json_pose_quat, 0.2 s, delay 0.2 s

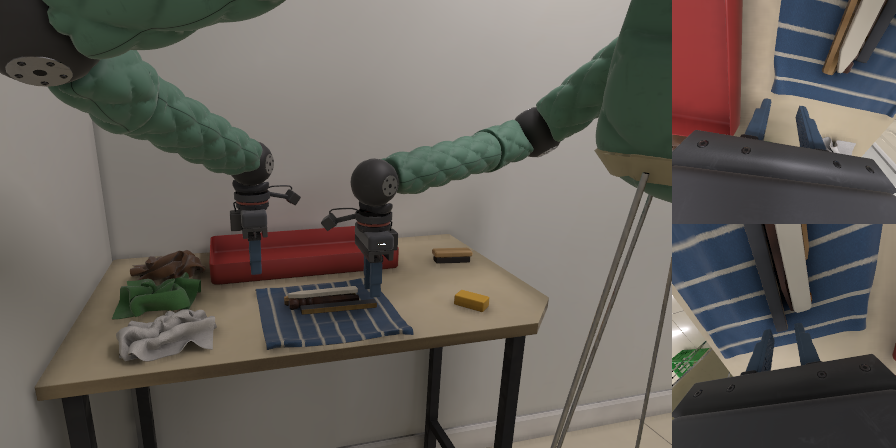R 550 90 41, 0 0 -100, 88 -48 0, 30. L 739 240 71, 0 0 -100, -89 46 0, 36. Base. Camera -55 697 417, 73 -62 -28, -65 -76 0
{"right": {"position": [0.550, 0.090, 0.041], "rotation": [0.000, -0.861, -0.509, 0.000], "gripper": 0.030}, "left": {"position": [0.739, 0.240, 0.071], "rotation": [0.001, -0.518, 0.855, 0.002], "gripper": 0.036}, "base": [0.000, 0.000, 0.000]}

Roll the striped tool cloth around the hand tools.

{"right": {"position": [0.573, 0.067, 0.057], "rotation": [0.006, -0.859, -0.511, 0.004], "gripper": 0.035}, "left": {"position": [0.738, 0.233, 0.064], "rotation": [-0.002, -0.518, 0.855, 0.005]}}
